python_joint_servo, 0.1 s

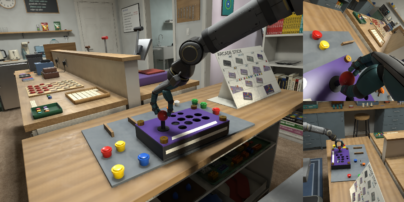R joints -5 8 18 110 -12 27 13, 486 180 127, -1 -1 -100, 95 31 -1, 32, tips 13 17 104, 20 61 106, 5 61 105. Torso joints 447. Base. Camera 1 497 358, 82 -47 -31, -51 -86 -6
arm.servo_j([-0.091, 0.132, 0.317, 1.922, -0.203, 0.469, 0.234])
arm.gripper.move(0.032)
arm.move_thumb(0.013, 0.017, 0.104)
arm.move_index(0.020, 0.061, 0.106)
arm.move_middle(0.005, 0.061, 0.105)
torso.move(0.447)
base.move(0.000, 0.000, 0.000)

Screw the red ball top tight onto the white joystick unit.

arm.servo_j([0.164, 0.189, 0.484, 1.867, 0.313, 0.534, -0.641])
arm.move_thumb(0.013, 0.017, 0.105)
